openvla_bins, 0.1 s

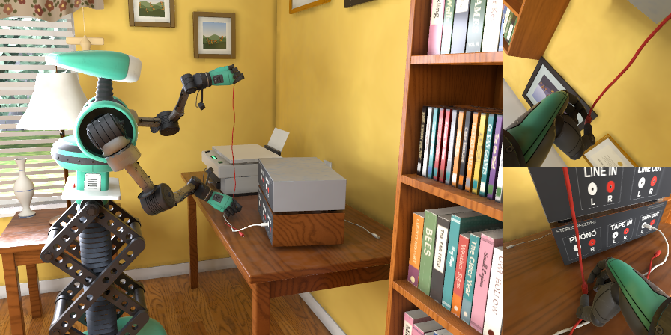R -74 190 1913, 43 60 68, 80 9 -59, 12, tips 18 27 107, 17 66 108, 6 43 74, -10 40 66, -21 39 59. L -55 -389 1812, 54 -43 73, -83 -12 54, 1, tips 17 -34 107, 18 -56 108, 6 -45 63, -10 -43 56, -22 -42 51. Base. Camera 1380, 0 -98 -22

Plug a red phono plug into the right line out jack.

129 128 129 128 128 128 33 128 128 128 128 128 128 128 128 128 128 128 128 128 128 128 128 128 128 128 128 128 0 128 128 128 128 128 128 128 128 128 128 128 128 128 128 128 128 128 128
